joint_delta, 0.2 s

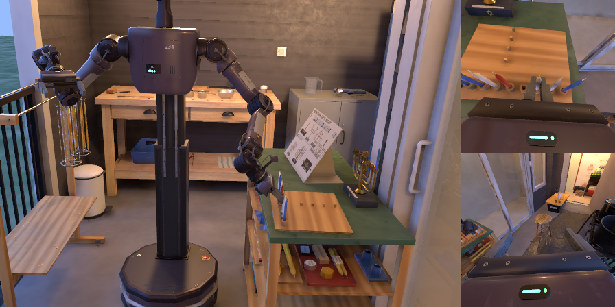R joints -8 44 36 130 -66 -3 -113, 493 -267 455, 77 54 -34, 58 -81 3, 110. L joints 13 43 -32 76 -6 -85 -63, 470 510 77, 2 73 -68, 100 -3 -1, 8. Torso joints 894. Base. Camera 1841 309 725, -95 0 -33, -2 100 4

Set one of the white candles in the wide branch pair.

R500500501500500500500500 L486504531527491483494497 B500500500
